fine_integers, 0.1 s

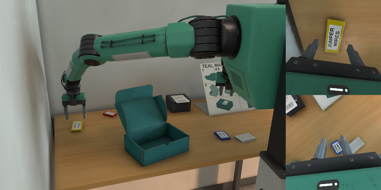R 386 28 214, 52 -15 -84, -28 -96 0, 36. L 535 743 62, 0 -1 -100, 1 -100 1, 76. Base. Camera -785 533 649, 93 -9 -34, -10 -99 0
38616,2793,21397,29076,-4179,8532,3608,53483,74274,6223,31316,167,4,7599,0,0,0

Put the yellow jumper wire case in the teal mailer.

38708,2829,21340,29071,-4174,8525,3608,53677,74185,2113,31310,405,-4,7599,-2,-2,-5
